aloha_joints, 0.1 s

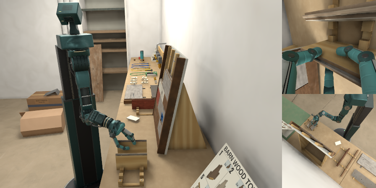R joints 5 5 113 51 -57 151, 537 110 955, 40 50 -77, -75 -31 -59, 29, tips 0 -25 152, 22 13 152, -15 9 157. Torso joints 698. Base. Camera 1419 -310 1589, -82 46 -34, 49 87 -2
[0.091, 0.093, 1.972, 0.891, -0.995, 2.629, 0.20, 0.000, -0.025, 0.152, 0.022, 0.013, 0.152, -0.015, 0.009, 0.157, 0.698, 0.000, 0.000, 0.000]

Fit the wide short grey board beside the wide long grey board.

[0.091, 0.121, 2.045, 0.850, -1.056, 2.709, 0.10, 0.000, -0.019, 0.149, 0.016, 0.009, 0.149, 0.003, -0.002, 0.149, 0.698, 0.000, 0.000, 0.000]
